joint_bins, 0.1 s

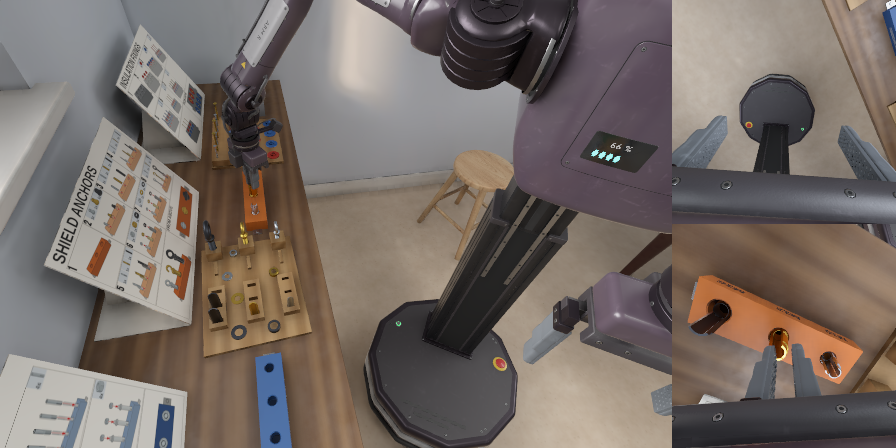R joints 61 114 -132 79 -22 21 89, 7 -685 86, 0 0 -100, 42 91 0, 15. L joints 153 -1 -131 115 -27 43 -154, 375 -19 385, 0 0 -100, 0 -100 0, 110. Torso joints 822. Base. Camera 593 -226 730, -63 -22 -75, -39 92 5

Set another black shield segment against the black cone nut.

127 129 131 129 126 128 128 34 128 128 128 128 128 128 128 255 128 128 128 128
